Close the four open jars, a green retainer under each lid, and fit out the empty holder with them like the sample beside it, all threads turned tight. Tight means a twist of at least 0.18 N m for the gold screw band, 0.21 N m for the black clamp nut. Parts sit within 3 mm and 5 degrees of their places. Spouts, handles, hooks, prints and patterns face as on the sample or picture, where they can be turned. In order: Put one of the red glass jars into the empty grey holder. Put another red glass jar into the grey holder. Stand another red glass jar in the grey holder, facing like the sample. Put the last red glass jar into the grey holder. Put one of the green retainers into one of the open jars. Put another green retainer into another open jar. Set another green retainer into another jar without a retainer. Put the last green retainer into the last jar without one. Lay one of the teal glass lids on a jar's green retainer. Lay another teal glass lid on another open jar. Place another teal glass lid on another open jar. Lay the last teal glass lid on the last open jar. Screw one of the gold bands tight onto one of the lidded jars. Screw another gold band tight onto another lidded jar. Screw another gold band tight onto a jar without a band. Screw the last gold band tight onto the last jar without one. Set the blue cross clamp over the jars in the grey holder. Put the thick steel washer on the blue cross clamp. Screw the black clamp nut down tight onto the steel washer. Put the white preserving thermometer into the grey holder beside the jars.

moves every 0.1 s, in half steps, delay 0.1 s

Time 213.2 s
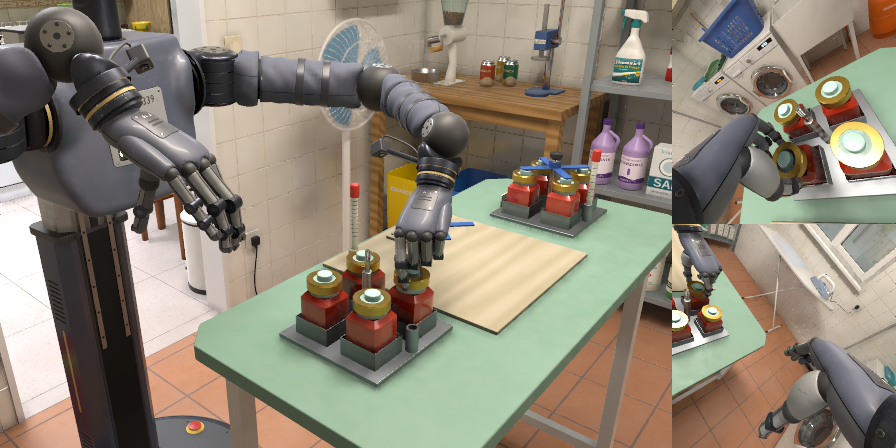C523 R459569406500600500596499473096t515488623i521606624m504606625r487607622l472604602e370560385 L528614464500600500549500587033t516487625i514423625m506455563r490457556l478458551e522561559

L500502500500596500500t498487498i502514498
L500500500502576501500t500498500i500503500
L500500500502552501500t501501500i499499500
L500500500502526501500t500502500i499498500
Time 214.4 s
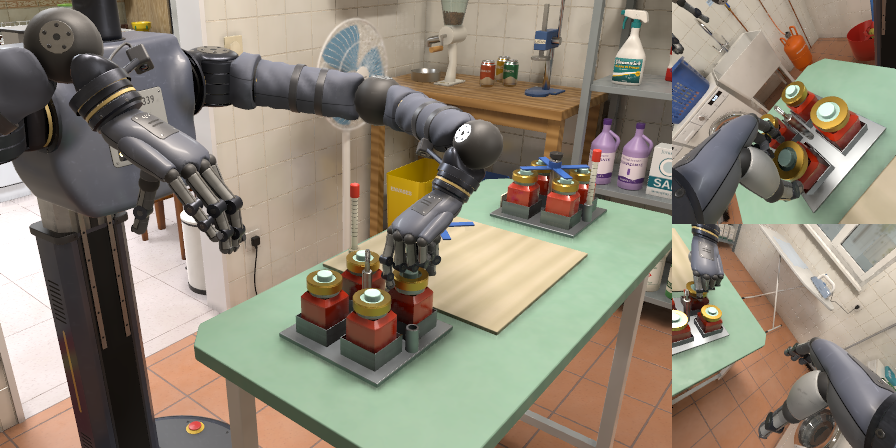C523 R459569406500600500596499473096t515488623i521606624m504606625r487607622l472604602e370560385 L528614464501600501581499558042t515492625i515415625m506456571r490459562l478460557e521563547

L499500502498402501500
L498498499498414501500r500500501l501501502
L498498499498422499500e500468537
Re504504501 L500500500500424500500
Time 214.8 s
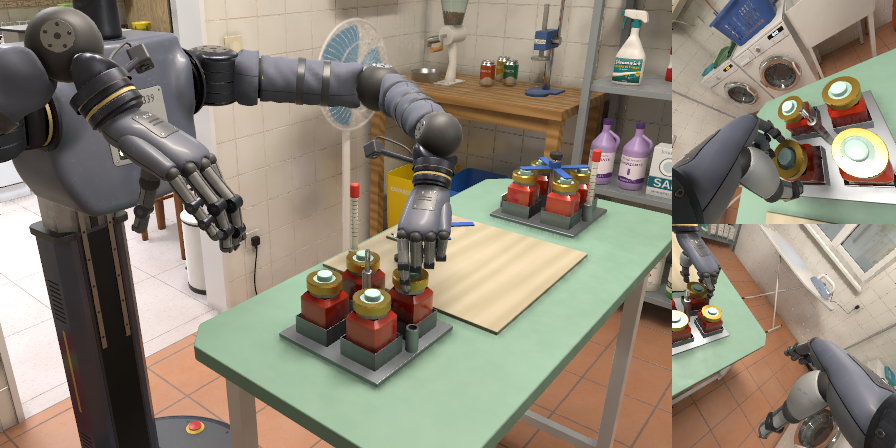C523 R459569406500600500596499473096t515488623i521606624m504606625r487607622l472604602e370559385 L528614464500600500523500597042t515492625i515415625m506457574r490460566l478460559e522560564

L500500500499426502500e500480515
Re506508500 L500500500499426502500
Re500500500 L500500500500422500500e502502486
L501498498500416500500
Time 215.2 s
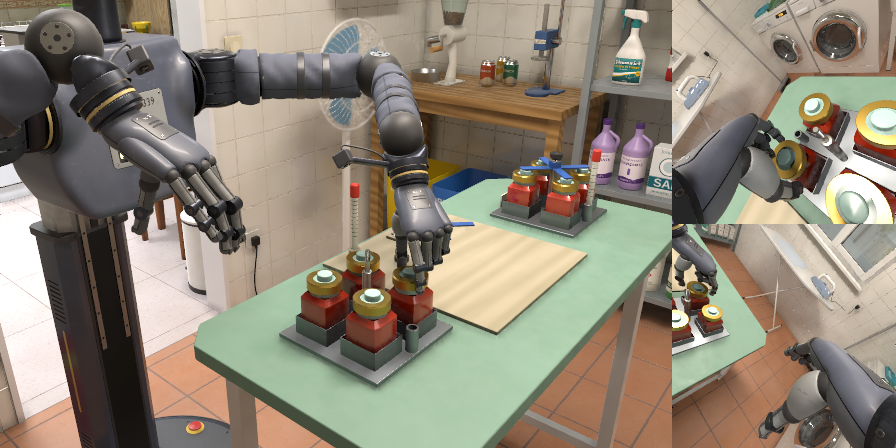C523 R459569406500600500596500473096t515488623i521606624m504606625r487607622l472604602e371561385 L528614464500600500468500595042t515492625i515415625m506457574r490460566l479461560e522555567

L500502500500408500500
L500500500500402500500
L502500499500398500500e498502418
Re500498500 L502500499502396501500
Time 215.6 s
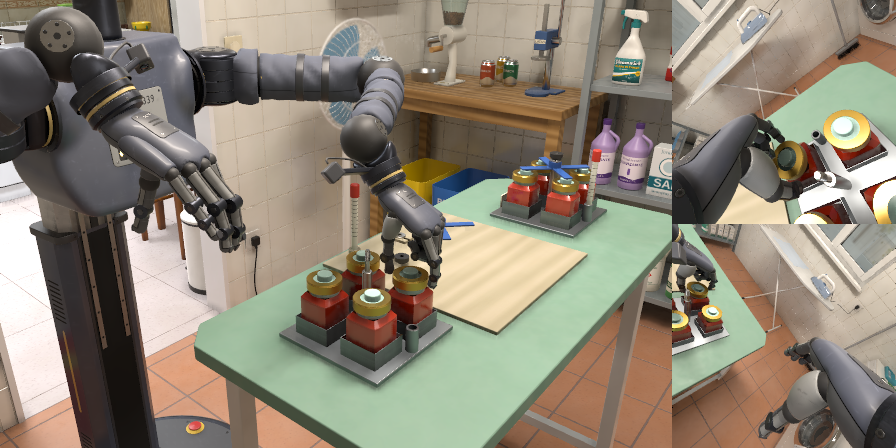C523 R459569406500600500596499473096t515488623i521606624m504606625r487607622l472604602e371561385 L528614464500600499416500555042t515492625i515415625m506457574r490460566l479461560e522557558

L500500500502396499500
L499502502502398501500
L498502501502410501500t500496500i500505500e481498422
L498502501504430501500e481476434
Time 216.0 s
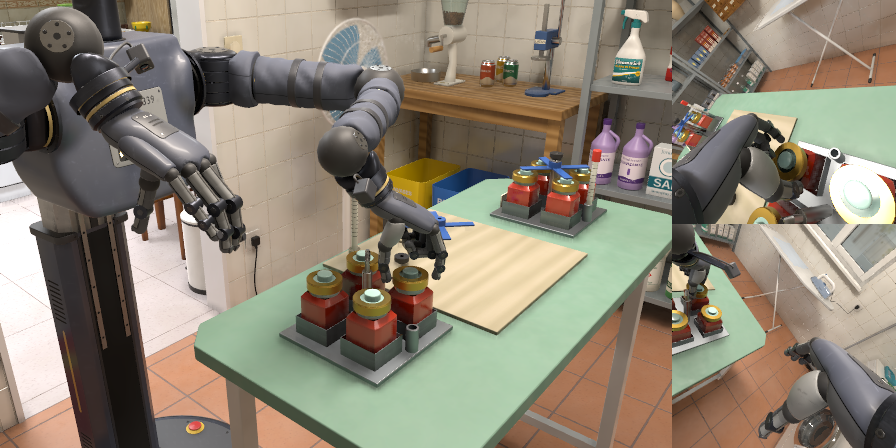C523 R459569406500600500596499473096t515488623i521606624m504606625r487607622l472604602e371561385 L529614464500600499402500481042t515492625i515415625m506457574r490460566l479461560e519559539

L500498500502454501500i500505500e487470457
Lt500497500i500505500
Lt500497500i500505500
Lt500501500i499500500
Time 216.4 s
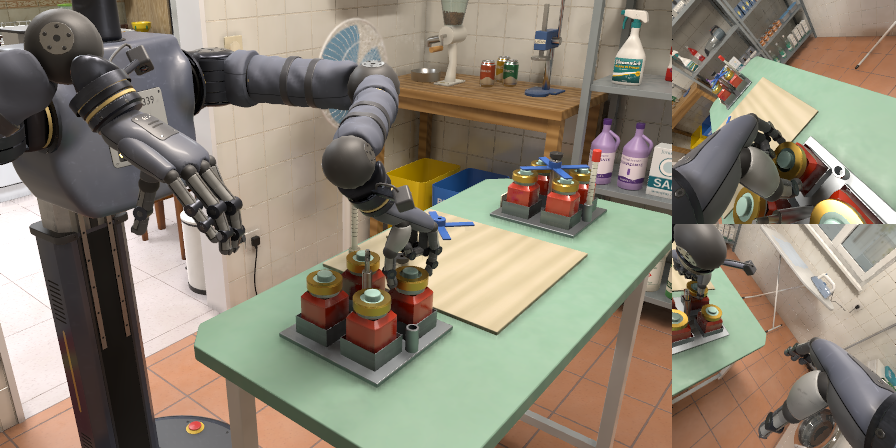C523 R459569406501600500596499473096t515488623i521606624m504606625r487607622l472604602e371561385 L529614464500600500415500448035t515489625i515421625m506457574r490460566l479461560e517554530

L499500502500500500500t501493499i501507499m500500499r500500499l500500499
Lt501484498i502515498m500500497r500500497l500500497
Lt501477497i502521496l501500497
L500498500500512500500t501479497m500500497r500500497e502488507
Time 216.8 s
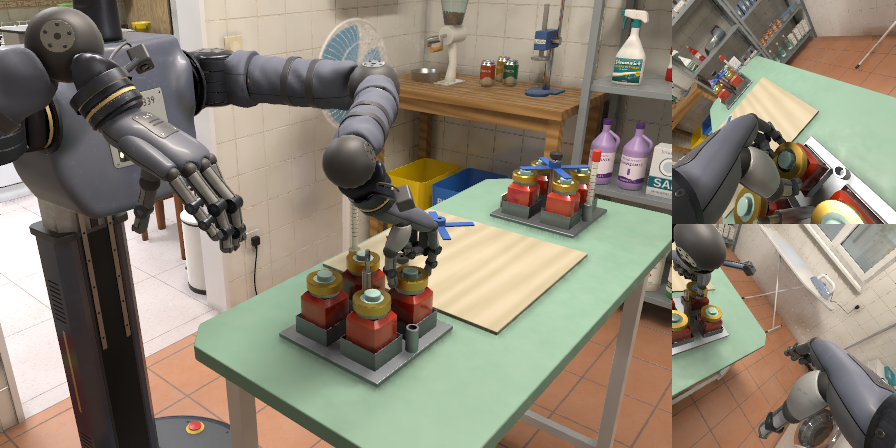C523 R459569406500600500596499473096t515488623i521606624m504606625r487607622l472604602e371561385 L529614464500600500415500448033t515488624i515422625m506456573r490460565l478461558e517555530

L500500500500532500500t501477496i502523495m500500497r500500497l501499498e507470521
L502500501500560500500m500500497l501499498
L500500500500586500500m500500497r500500497l500500498
L502500501500600500500m500500497r500500497l500500498
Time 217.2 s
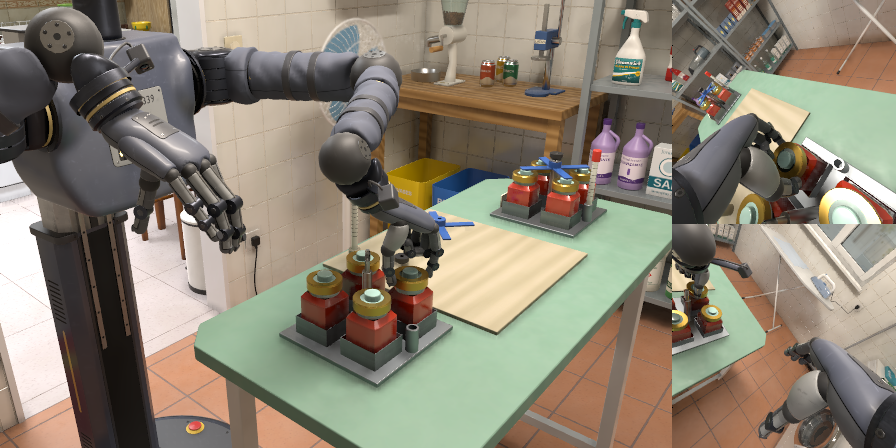C523 R459569406500600500596500473096t515488623i521606624m504606625r487607622l472604602e371560385 L529614464500600500405500470032t515487624i514423625m506456569r490460561l479460555e518550535

L502500501500604500500
L499500502500606500500m500500497r500499497l500499498
L500500500500606500500e504496587
L500500500499600502500
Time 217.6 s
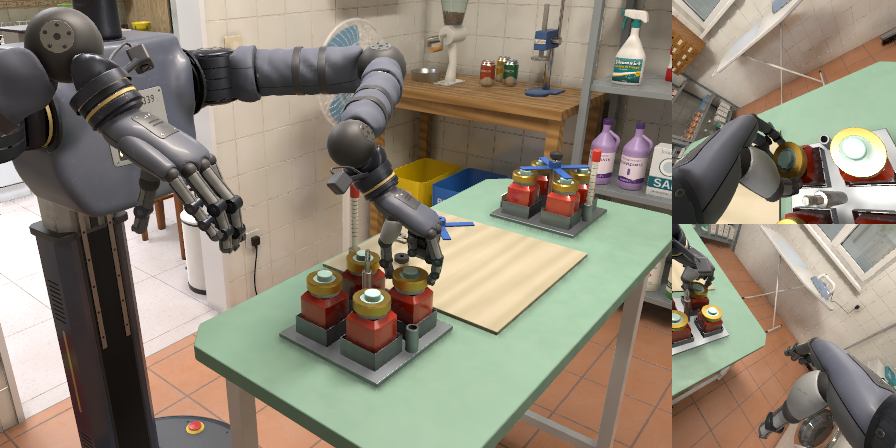C523 R459569406500600500596499473096t515488623i521606624m504606625r487607622l472604602e371560385 L529614464500600501411500545032t516487624i515423625m506456566r490460558l479460553e522550554

L501500502499588502500t500477496m500499498r500499499l500499499
L501500502498580501500
L502500501499574502500e498496520
L502500501500570500500t499477496r499499499
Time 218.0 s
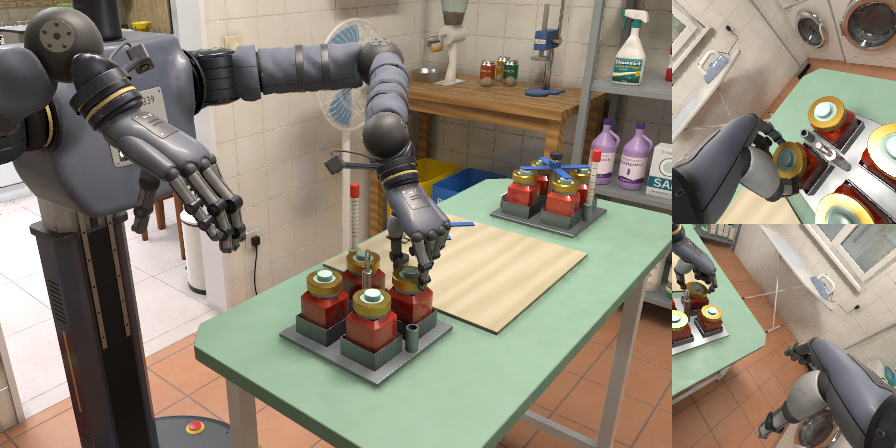C523 R459569406500600500596499473096t515488623i521606624m504606625r487607622l472604602e371561385 L528614464500600500460500592033t516487624i515423625m506456563r490459557l478459552e522549565

L502500499498568499500
L501500498499570502500e501550490
L500500500501576502500e500570477
L500500500501576502500e498566462
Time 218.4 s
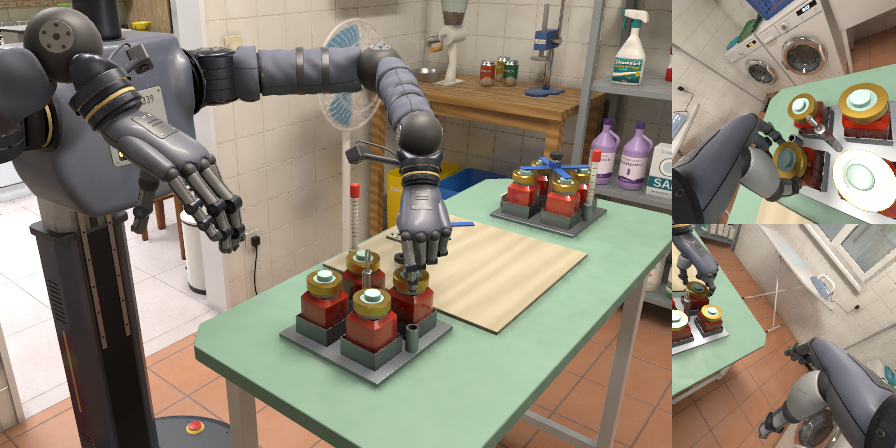C523 R459569406500600500596499473096t515488623i521606624m504606625r487607622l472604602e371561385 L528614464501600500518500598033t516487624i515423625m506455563r490458556l478458551e522558564

L500500500499568502500
L500500500501560502500
L499500502501554502500
L499500502501552502500
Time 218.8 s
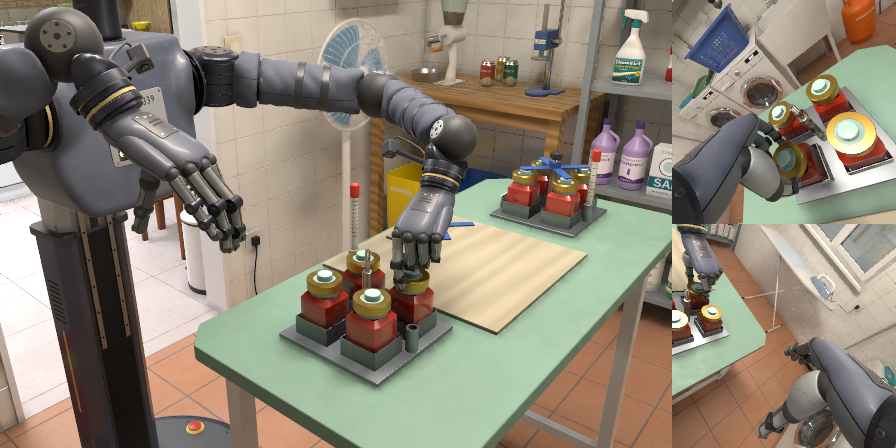C523 R459569406500600500596499473096t515488623i521606624m504606625r487607622l472604602e371561385 L528614464501600499559500581033t516487624i515423625m506455563r490458556l478458551e521564557

L500500500502554501500
L500500500502554501500t495478496r500499500
L499500502502554501500e490492439
L499500502500552500500t490479496
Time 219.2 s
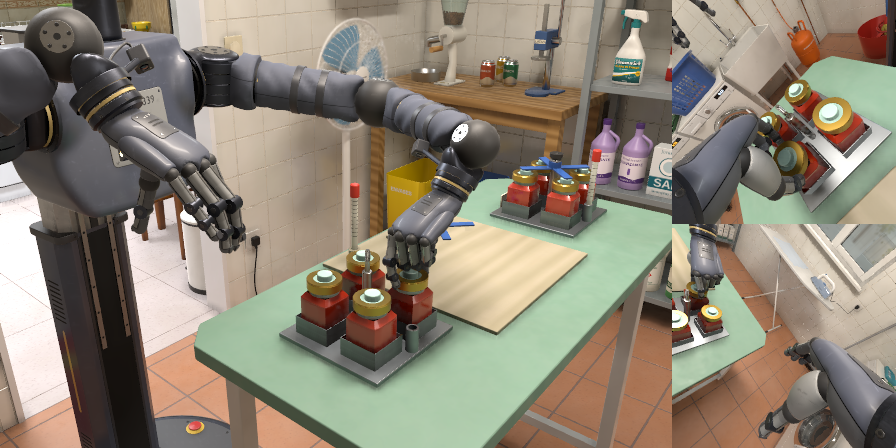C523 R459569406500600500596499473096t515488623i521606624m504606625r487607622l472604602e371561385 L528614464500600500585500553032t521486624i513422625m506455563r490458556l478458551e520565545

L499498502500534500500
Lt487480496i505525495
hold
Lt485479496
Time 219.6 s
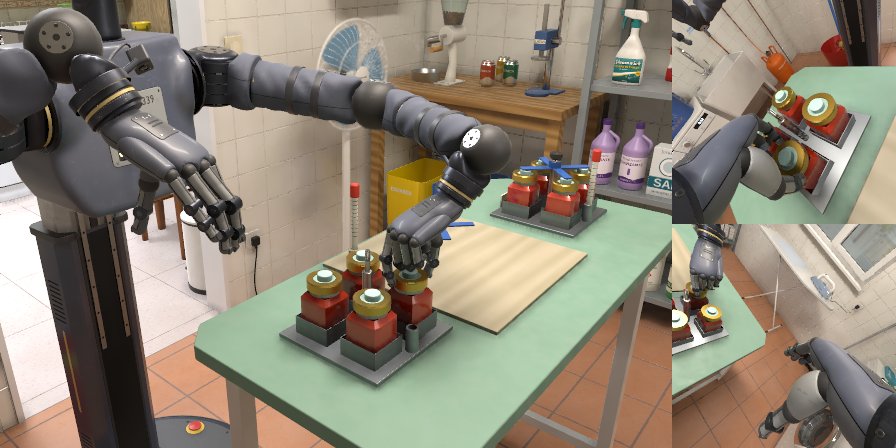C523 R459569406500600500596500473096t515488623i521606624m504606625r487607622l472604602e371560385 L528614464499600500595501532032t522485624i513422625m506455563r490457556l478458551e519564538

Lt495486498i504519497
Lt496495500i502507500
Lt500501500i500499500
Lt500502500i500498500
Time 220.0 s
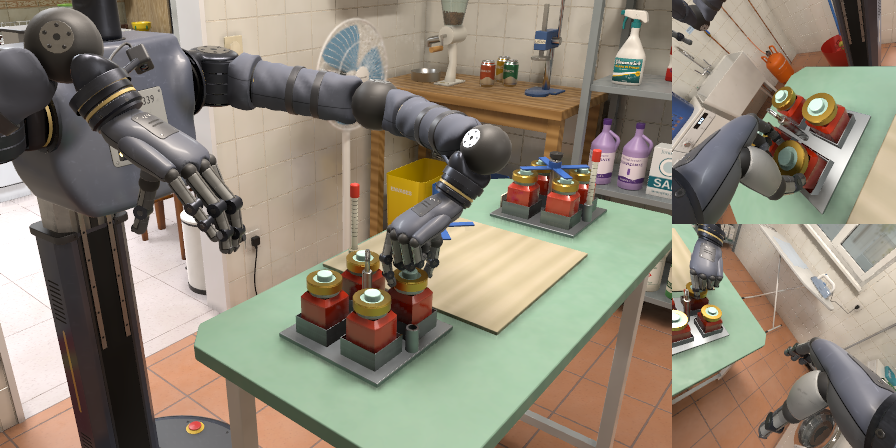C523 R459569406500600500596500473096t515488623i521606624m504606625r487607622l472604602e371560385 L528614464500600500595501532032t523486625i513421625m506455563r490457556l478458551e519564538

L499498502t500503500i500497500
Lt500504500i500497500
Lt496505500i501496500m500501505r500501502l500501501
Lt495503500i502497500m500502507r500502506l501502505
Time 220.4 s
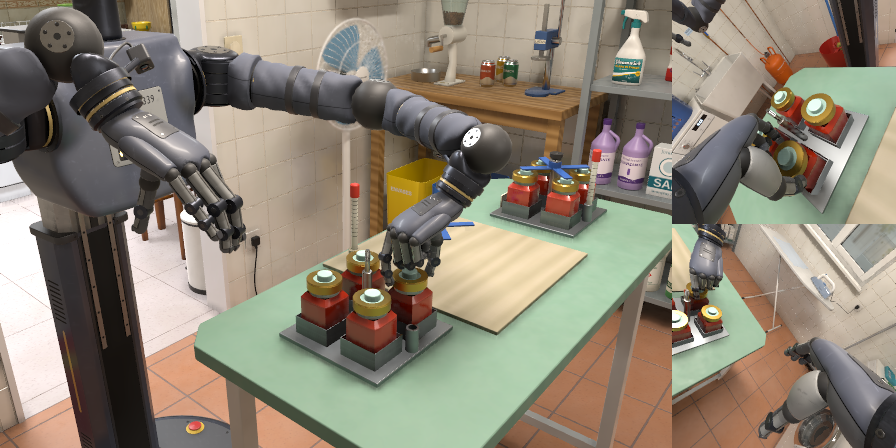C523 R459569406500600500596499473096t515488623i521606624m504606625r487607622l472604602e371560385 L528614464500600500595500531037t523489625i513417625m506455563r490457556l478458551e519564538

Lt494502500m500502507r500501504l500501504
L500494500i501500500m500500506l500501503
L500484500m500499504r500500502l500500502
L500466500t499500500m500499503
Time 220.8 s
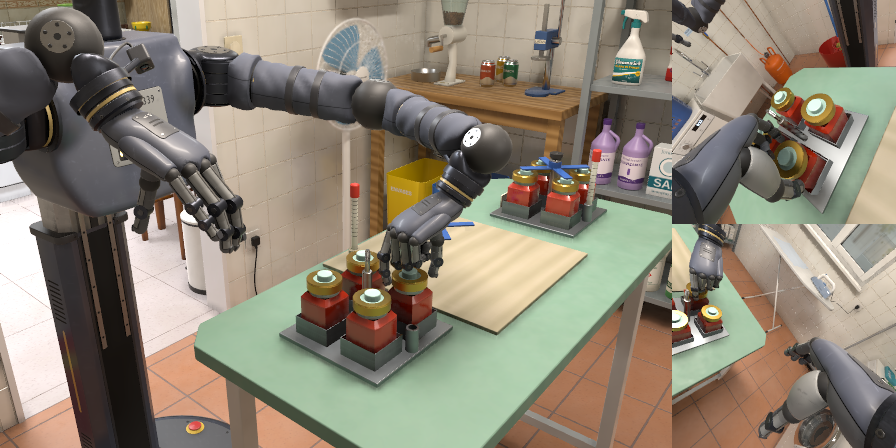C523 R459569406500600500596500473096t515488623i521606624m504606625r487607622l472604602e371560385 L528614464500600500595500530041t516492625i515414625m506458571r490459561l478460556e519564537

L498448499r500500502l501500502
L498440499r500500502
L499444502r500500502l500500502e501470502
L499460502r500500502e502474501
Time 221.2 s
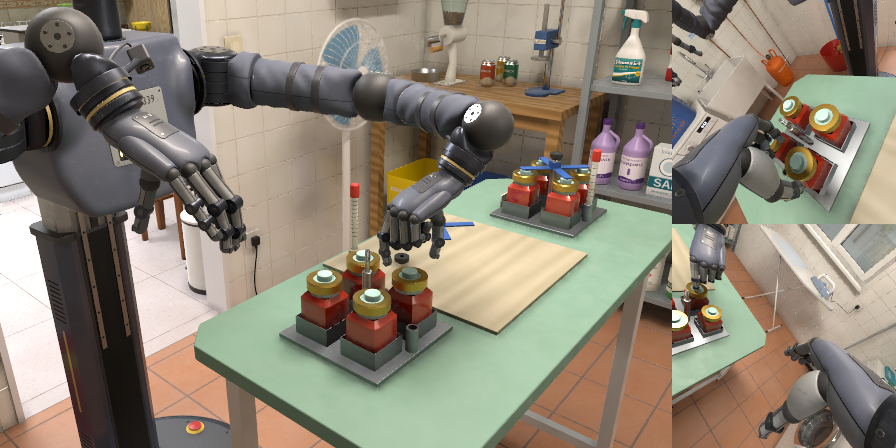C523 R459569406500600500596499473096t515488623i521606624m504606625r487607622l472604602e371560385 L528604464500600500595500530042t516492625i515414625m506457574r490459563l479460558e519559538

L502478501l500500501
Lr500501501
hold
Lr500501501
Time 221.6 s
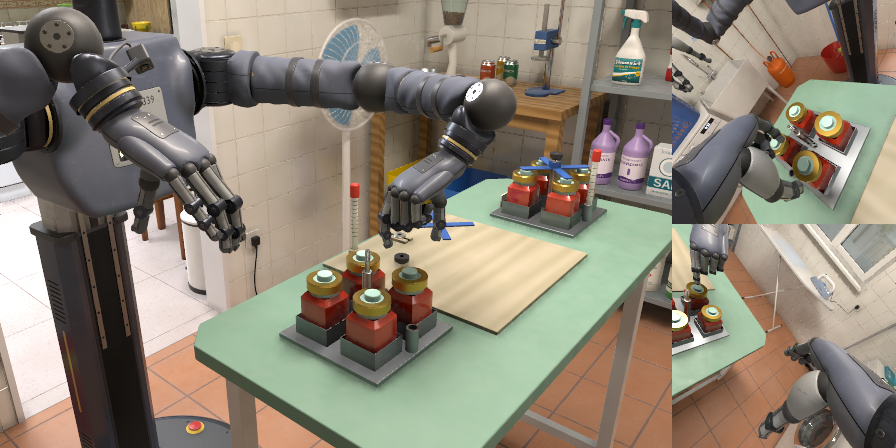C523 R459569406500600500596499473096t515488623i521606624m504606625r487607622l472604602e371561385 L528598464500600500595500530042t516492625i515414625m506457574r490459565l478460559e519556537

hold
hold
Lt499502500i501497500m500500504
Lt499508501i504491501m499498521
Lt500515500i505485500m498478542
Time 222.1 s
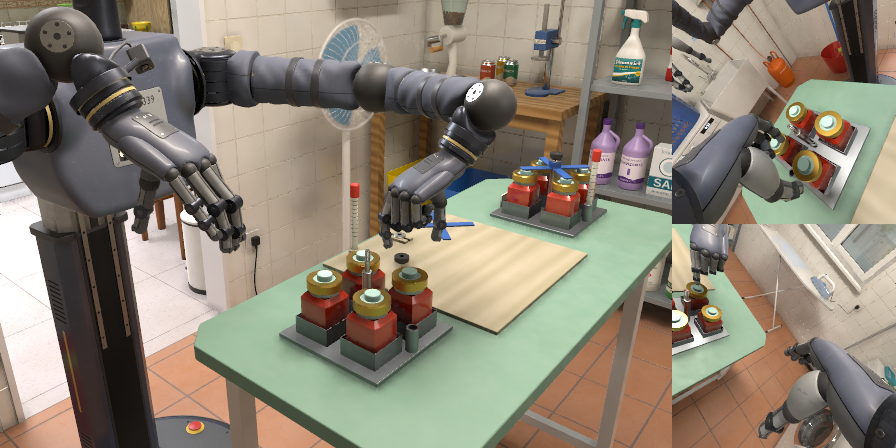C523 R459569406500600500596499473096t515488623i521606624m504606625r487607622l472604602e371561385 L528598464500600500595500530043t515493625i515413626m506457576r490460566l478460559e519556537

Lt500517498i506486499m499445544
Li505491499m501447529
Li504494499m502464510
Lm501482500
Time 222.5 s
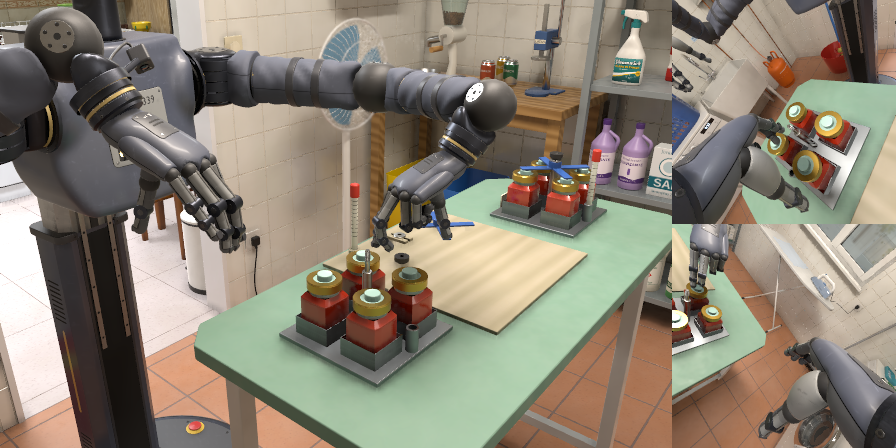C523 R459569406500600500596499473096t515488623i521606624m504606625r487607622l472604602e371561385 L528598464500600500595500530095t515511623i522396625m505406626r490460566l478460559e519556537

hold
hold
hold
L500494500t500495501i500502500m500502500
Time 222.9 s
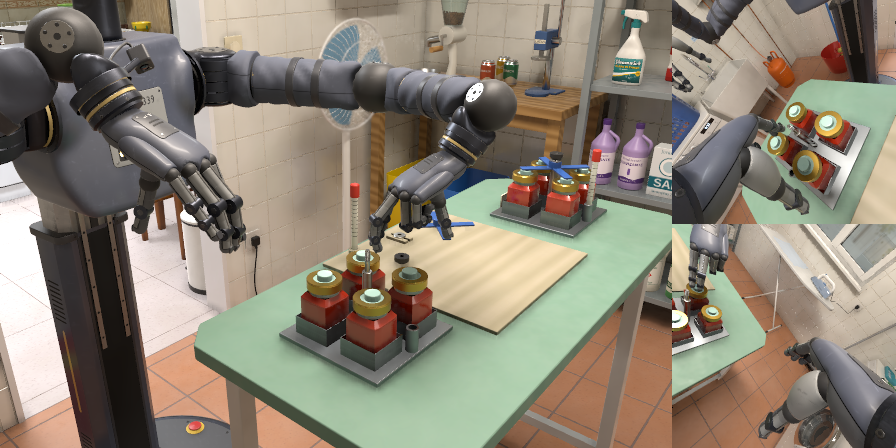C523 R459569406500600500596499473096t515488623i521606624m504606625r487607622l472604602e371561385 L528598464500600500595500530096t515512623i524396625m506394625r490460566l478460559e519556537

L499490502t500486501i500510500m500510500
L502492509500496500500t500485501i500511500m500512500
L504496522500492500500t500487500i500508499m500512500
L512502545500482500500t500488500i500509499m500512500
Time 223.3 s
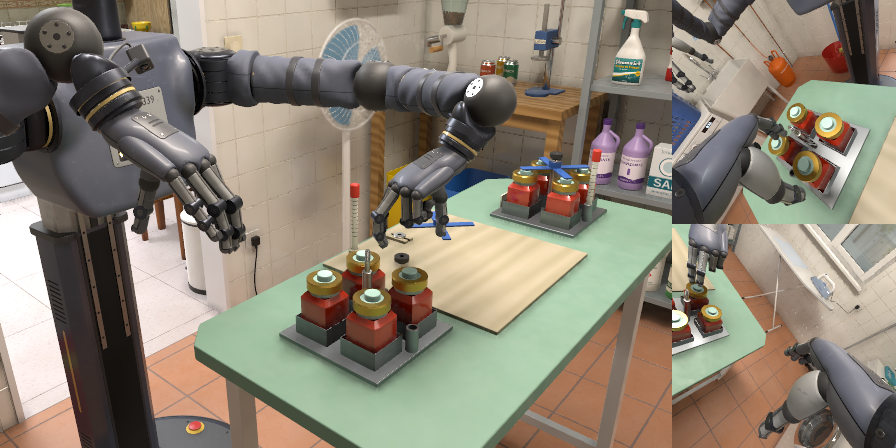C523 R459569406500600500596499473096t515488623i521606624m504606625r487607622l472604602e371561385 L529597465500600500595500532077t515498624i524407626m506404625r490460566l478460559e519555538

L520506570500472500500t500487500i500512500m500512500
L525512588500466500500t500486500i500512500m500512500
L525520596500462500500i500512500m500512500e500508623
L524528598500460500500t500498500i500505500m500510500e493506621
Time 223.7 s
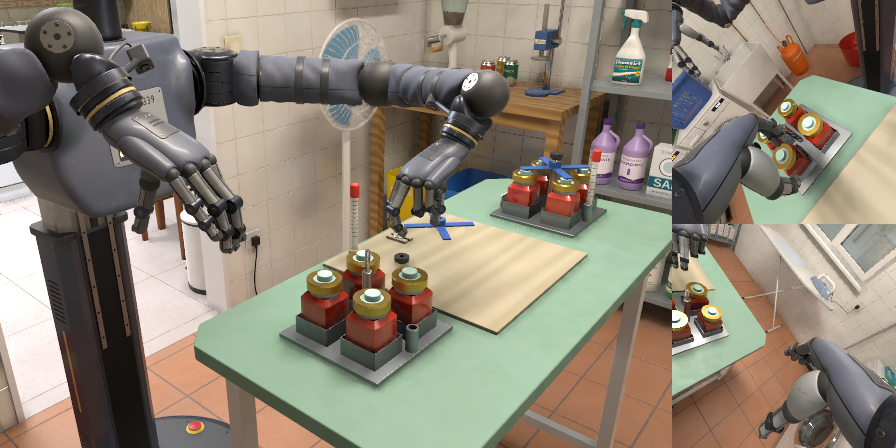C523 R459569406500600500596500473096t515488623i521606624m504606625r487607622l472604602e371561385 L533599481500600500585500552048t515483624i524420625m506419625r490460566l478460559e522558557

L525530596499462502500t500498500i500505500m500505500e482510615
L526532597499462502500t500500499i500501500m501500500e473512609
L526532597500462500500t501492498i500505499m500503499r500500498l501500499e469504601
L526534597500460500500t500498500i500501500m500502500r500500499l501501500
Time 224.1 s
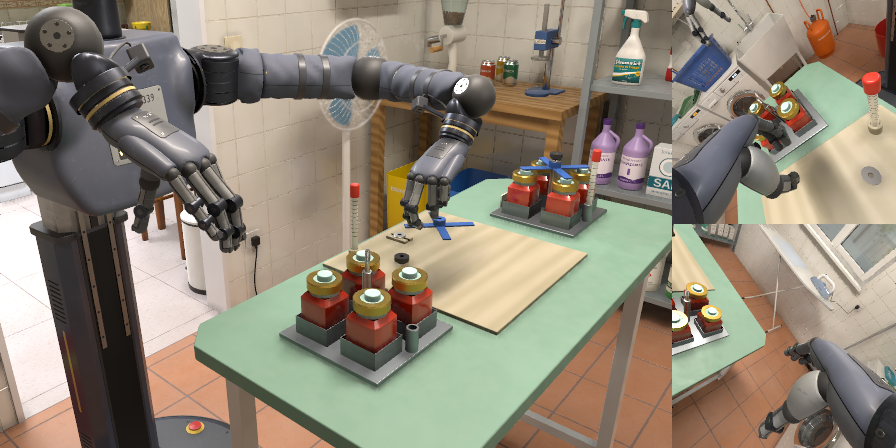C523 R459569406500600500596500473096t515488623i521606624m504606625r487607622l472604602e371560385 L539605502500600500566500575039t515480624i524426625m506425625r490460566l478460559e518559582

L526532597500460500500t501492499i500504499m500505499r500500498l501500499
L526532597500462500500t500500501i500500501m500501500r500500501l500500501
L525532596500462500500t500503501i500499501m500499501l500500501
L525532594500462500500m500498501
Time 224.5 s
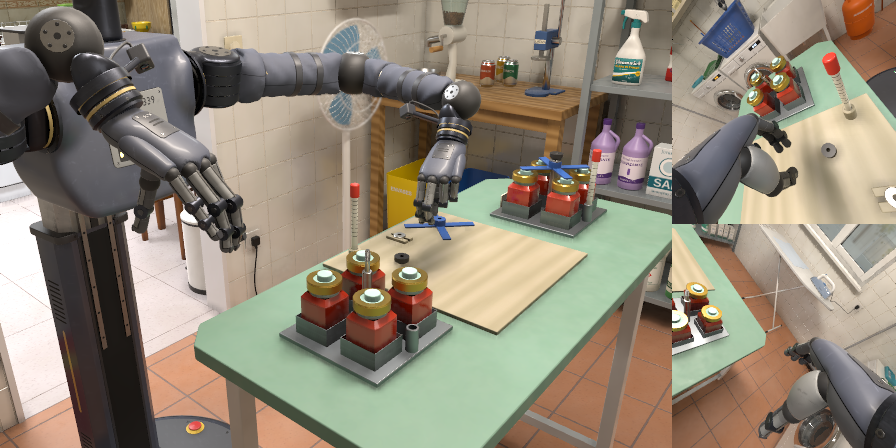C523 R459569406500600500596499473096t515488623i521606624m504606625r487607622l472604602e371561385 L545613523500600499542500591031t516475624i524428625m506429625r490460565l479461559e509560603

L527532595500462500500i500499500
L526534597500462500500
L526534597502460501500
L525532596502460501500
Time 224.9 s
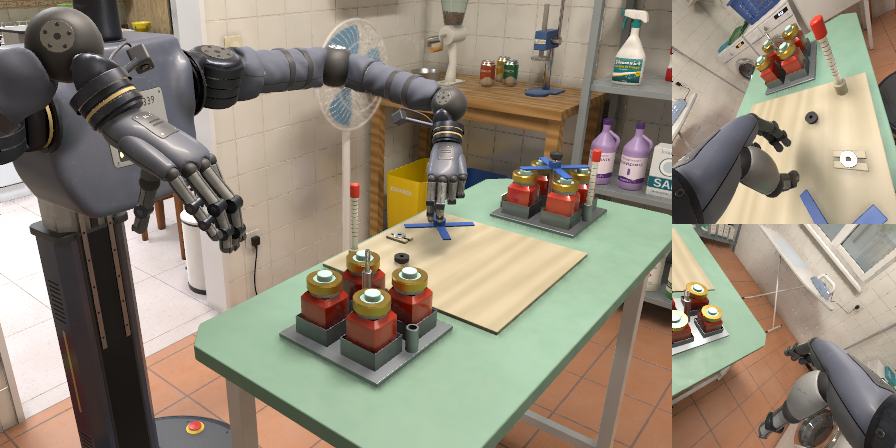C523 R459569406500600500596499473096t515488623i521606624m504606625r487607622l472604602e371561385 L550620545500600499513501599036t515479625i524427626m506428625r490460566l479461560e499558616

L525532594500462500500
L523530586500466500500
L520524570501472498500
L512514545501482498500
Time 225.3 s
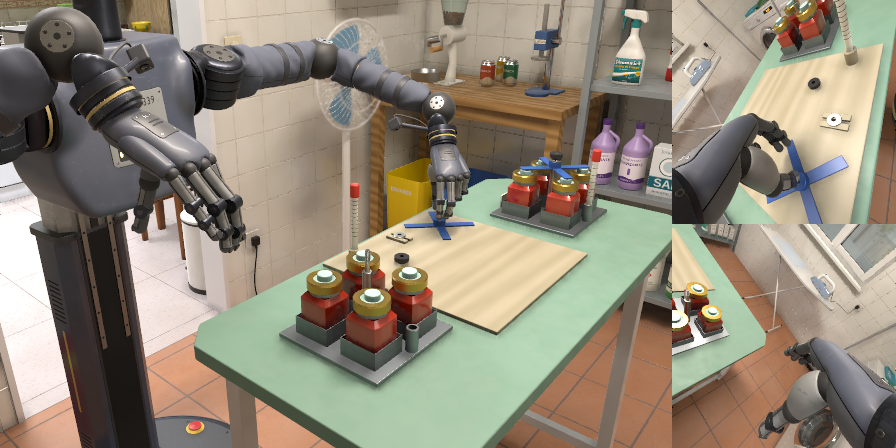C523 R459569406500600500596499473096t515488623i521606624m504606625r487607622l472604602e371561385 L556627564500600500486500599036t515479625i524427626m506427625r490460566l479461560e490555624

L504508522500492500500
L502502507
L501500502
hold
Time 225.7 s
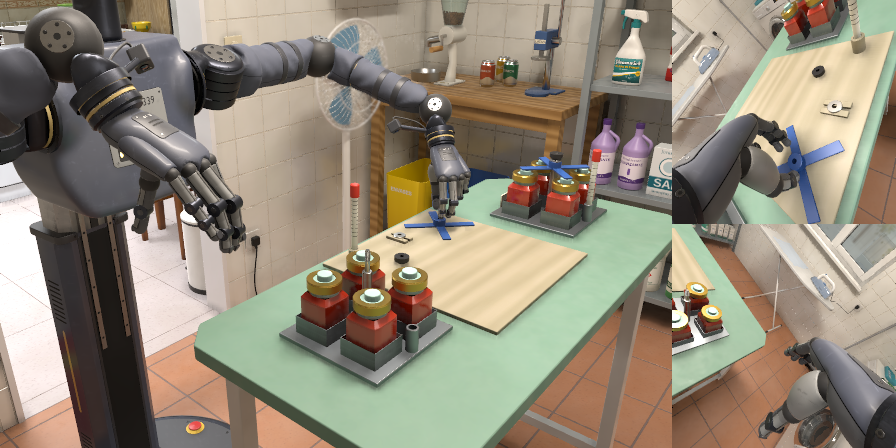C523 R459569406500600500596499473096t515488623i521606624m504606625r487607622l472604602e371561385 L557628569500600500480500598036t515479625i524427626m506427625r490460566l479461560e488554625

hold
L498506499
L496514501500498500500
L496520501
L498520501
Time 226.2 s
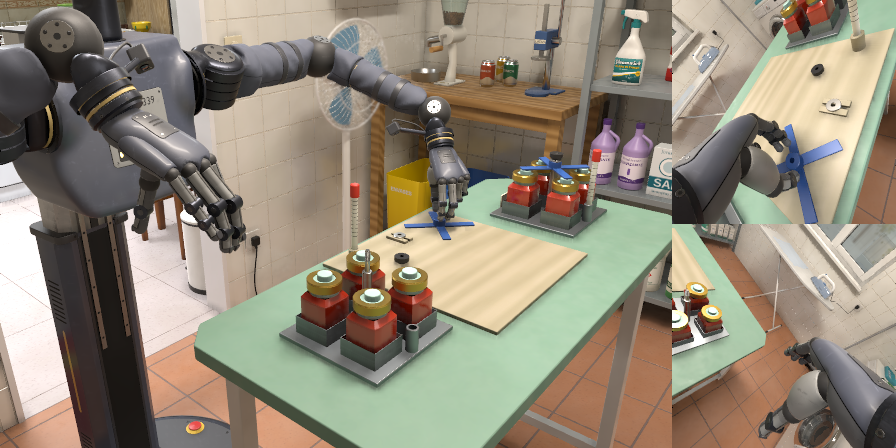C523 R459569406500600500596499473096t515488623i521606624m504606625r487607622l472604602e371561385 L556630569500600500479500598036t515479625i524427626m506427625r490460566l479461560e488554625

L500518500
L500512500t500495500i500505500m500505500
L500508500t500494500i500506500
Lt500494500i500506500m500505500
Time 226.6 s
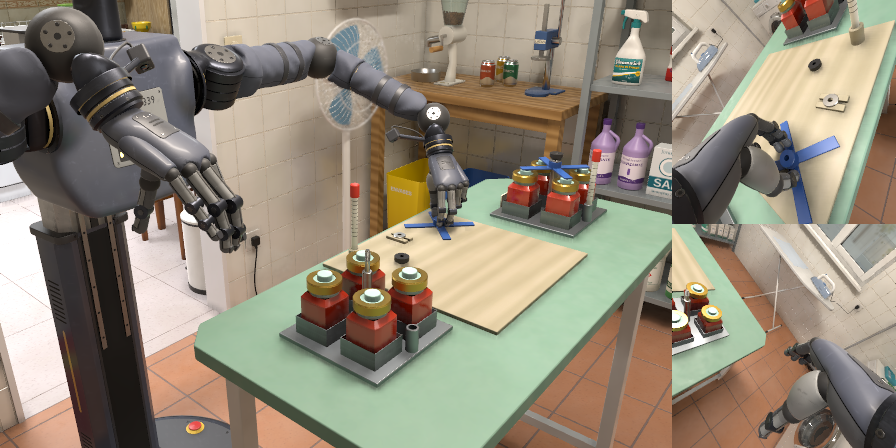C523 R459569406500600500596499473096t515488623i521606624m504606625r487607622l472604602e371561385 L556634569500600500479500598032t515477625i524429626m506430626r490460566l479461560e489555625

Lt500495500i500506500m500506500
Lt500495500i500506500m500505500
Lt500495500i500506500m500501500
Lt500496499i500502499m500502499
